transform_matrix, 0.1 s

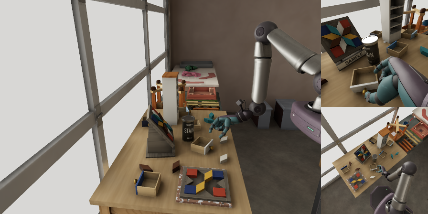R 428 -213 86, 58 40 -71, 57 -82 0, 36, tips 15 12 124, 15 82 126, 6 43 74, -10 40 66, -22 39 59. Base. Camera 636 830 628, 6 -93 -35, -100 -5 -4
matrix: 0.586 0.569 0.577 0.428 0.406 -0.822 0.399 -0.213 0.701 0.001 -0.713 0.086; gripper: 0.036; thumb: 0.015 0.012 0.124; index: 0.015 0.082 0.126; middle: 0.006 0.043 0.074; ring: -0.010 0.040 0.066; little: -0.022 0.039 0.059
base: 0.000 0.000 0.000

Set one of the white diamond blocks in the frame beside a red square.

matrix: 0.629 0.525 0.573 0.378 0.386 -0.851 0.356 -0.262 0.675 -0.003 -0.738 0.080; thumb: 0.015 0.012 0.125
